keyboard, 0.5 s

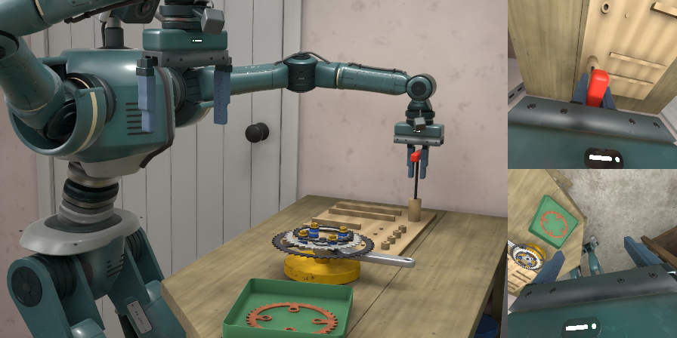R -91 133 996, 0 100 1, -74 0 -67, 110. L 400 357 1743, 1 100 1, -90 0 43, 18. Base. Camera 1339, 0 20 98, 100 -1 0

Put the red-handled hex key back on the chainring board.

L> f41 x18
